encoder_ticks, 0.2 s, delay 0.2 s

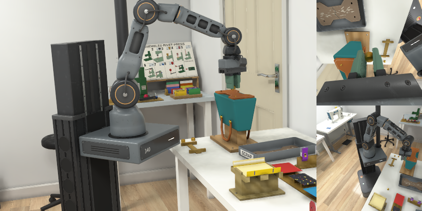R joints -36 12 104 -1 64 -111, 401 245 287, 1 -1 -100, -54 -84 0, 17. Torso joints 502. Base. Camera 1114 -1376 543, -54 82 -18, 84 54 -6
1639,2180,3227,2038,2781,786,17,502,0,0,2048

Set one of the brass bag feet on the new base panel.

1520,2245,3140,2043,2801,375,0,502,0,0,2048
